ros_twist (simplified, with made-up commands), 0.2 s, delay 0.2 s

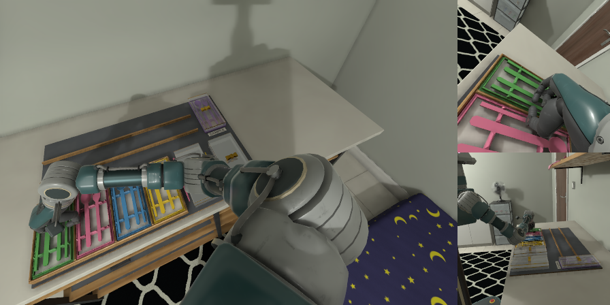R 569 96 27, 0 4 -100, 58 81 4, 2, tips 18 33 106, 19 56 107, 6 45 64, -10 42 58, -22 41 53. Base. Head -56 55. Camera 94 -61 610, 32 -47 -82, -83 -56 0

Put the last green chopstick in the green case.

twist: {linear: {x: 0.000, y: -0.007, z: 0.044}, angular: {x: 0.00, y: 0.01, z: -0.17}}
gripper: {position: 0.005}
thumb: {thumb_x: 0.000, thumb_y: 0.000, thumb_z: 0.000}
index: {index_x: 0.000, index_y: 0.000, index_z: 0.000}
middle: {middle_x: 0.000, middle_y: 0.000, middle_z: 0.000}
ring: {ring_x: 0.000, ring_y: 0.000, ring_z: 0.000}
little: {little_x: 0.000, little_y: 0.000, little_z: 0.000}
cmd_vel: {linear: {x: 0.000, y: 0.000}, angular: {z: 0.00}}
head: {pan: 0.00, tilt: 0.00}
